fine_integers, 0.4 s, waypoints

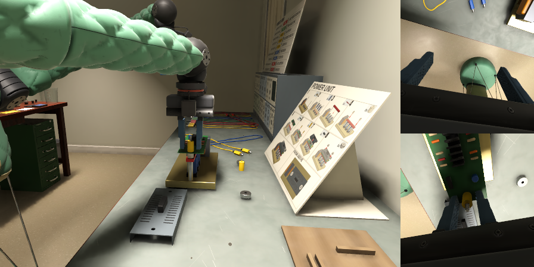R 793 -72 922, 0 0 -100, 100 -5 0, 29. L 671 310 1092, 0 1 -100, 0 -100 -1, 110. Camera 841 -711 1107, -4 97 -24, 100 4 1
79323,-7224,92152,-22767,-21614,-21,2939,67119,30969,109150,-31327,8,23,10966

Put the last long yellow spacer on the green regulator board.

79275,-7181,92846,-22759,-21602,-19,2970,67146,30958,109138,-31318,11,18,10966
